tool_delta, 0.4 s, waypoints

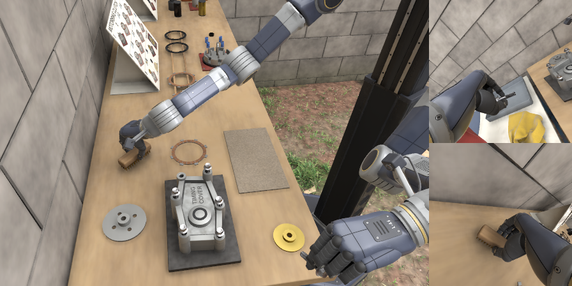R -237 684 689, -10 99 7, -81 -12 57, 27, tips 15 24 125, 21 67 126, 4 66 126, -12 67 122, -28 62 109. L 169 485 239, -44 89 -11, 86 46 21, 1, tips 16 -34 124, 16 -55 125, 7 -44 66, -10 -41 59, -21 -41 54. Base. Camera 718, 1 68 73, 100 -1 0

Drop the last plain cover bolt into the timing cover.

R499499501500500500499t500499500i500501500m500501500r500500500l500501500 L516496508498496503499t501495499i500505498m500500500r500500499l500500500 B500500500
